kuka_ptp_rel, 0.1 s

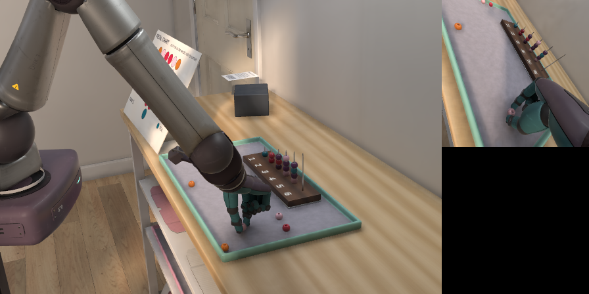R joints 24 40 19 112 56 28 -120, 495 45 22, 0 0 -100, 52 86 0, 4, tips 15 34 125, 15 61 127, 6 43 74, -10 40 66, -21 39 60. Torso joints 690. Camera 521 -921 598, -6 92 -39, 100 4 -5

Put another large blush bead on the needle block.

GRIP(0.0)
SET_thumb({thumb_x 1.0, thumb_y 3.8, thumb_z -1.8})
SET_index({index_x 0.9, index_y -3.4, index_z -0.8})
SET_middle({middle_x 0.0, middle_y 0.0, middle_z -1.0})
SET_ring({ring_x 0.0, ring_y 0.0, ring_z -2.0})
SET_little({little_x 0.0, little_y 0.0, little_z -1.0})
